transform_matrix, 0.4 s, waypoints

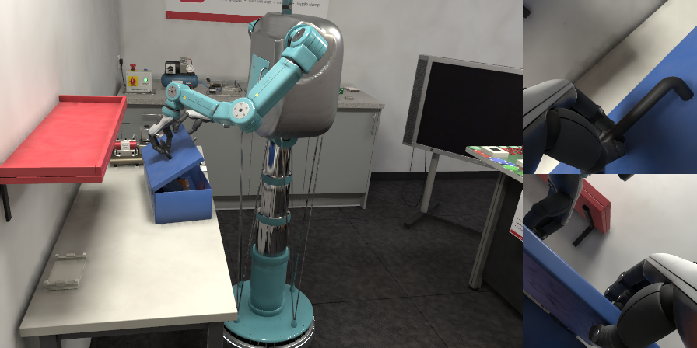R 377 -138 224, 65 5 -76, 75 6 65, 22, tips 15 29 124, 22 66 126, 4 66 125. L 456 27 209, -28 1 -96, -96 5 28, 0, tips 15 -41 123, 20 -52 125, 5 -48 124. Base. Camera 650 1617 768, -31 -87 -37, -95 31 6
right matrix: -0.077 0.754 0.653 0.377 0.997 0.057 0.053 -0.138 0.003 0.655 -0.756 0.224; gripper: 0.022; thumb: 0.015 0.029 0.124; index: 0.022 0.066 0.126; middle: 0.004 0.066 0.125
left matrix: -0.050 -0.959 -0.278 0.456 -0.999 0.049 0.011 0.027 0.003 0.279 -0.960 0.209; gripper: 0.000; thumb: 0.015 -0.041 0.123; index: 0.020 -0.052 0.125; middle: 0.005 -0.048 0.124
base: 0.000 0.000 0.000

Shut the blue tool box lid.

right matrix: -0.078 0.754 0.652 0.378 0.997 0.057 0.053 -0.138 0.003 0.655 -0.756 0.224; gripper: 0.051; thumb: 0.015 0.013 0.124; index: 0.022 0.079 0.126; middle: 0.004 0.079 0.125
left matrix: -0.051 -0.959 -0.278 0.459 -0.999 0.050 0.012 0.027 0.003 0.278 -0.961 0.212; thumb: 0.019 -0.067 0.110; index: 0.020 -0.031 0.115; middle: 0.005 -0.041 0.119
